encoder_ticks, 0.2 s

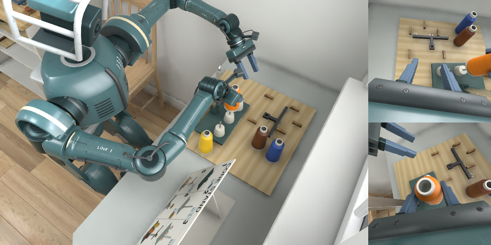R joints 84 -5 -80 78 -109 56 15, 468 245 936, 24 64 -73, 93 -36 0, 49. L joints 54 89 -53 111 -88 49 -2, 488 394 925, 62 -26 -74, -39 -92 1, 52. Torso joints 301. Base. Camera 600 -490 1770, -24 53 -81, 91 41 -1
2999,1986,1134,2930,808,2690,2224,49,2662,3063,1446,3307,1044,2607,2023,52,301,0,0,2048

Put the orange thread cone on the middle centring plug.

2996,1986,1132,2931,804,2687,2226,46,2662,3063,1446,3307,1044,2607,2023,52,301,0,0,2048
